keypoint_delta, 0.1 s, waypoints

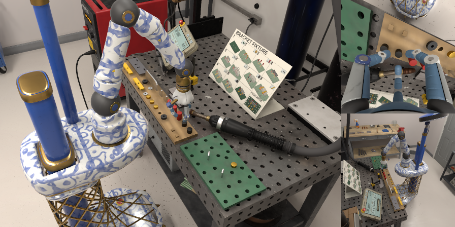R 57 935 1043, 0 100 -1, -33 1 94, 39, tips 0 -28 147, 24 14 147, -24 14 147. Base. Camera 1031, 0 66 75, 100 0 0

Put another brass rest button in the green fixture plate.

R461500549497501506499499498t500500499i499500500m500500500 B500500500
